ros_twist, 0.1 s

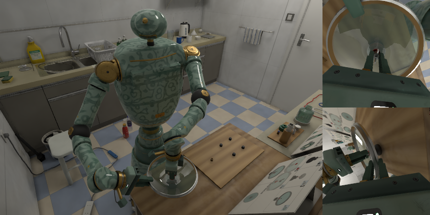R 473 -217 81, 9 86 -51, -2 -51 -86, 15. L 483 -108 73, 1 1 -100, -81 59 0, 16. Base. Camera 916 -379 771, -74 37 -56, 46 89 -1

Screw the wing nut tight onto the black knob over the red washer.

right_twist: {linear: {x: 0.000, y: 0.000, z: 0.000}, angular: {x: 0.00, y: 0.00, z: 0.00}}
right_gripper: {position: 0.000}
left_twist: {linear: {x: 0.000, y: 0.000, z: 0.000}, angular: {x: -0.03, y: 0.04, z: -2.01}}
left_gripper: {position: 0.000}
cmd_vel: {linear: {x: 0.000, y: 0.000}, angular: {z: 0.00}}
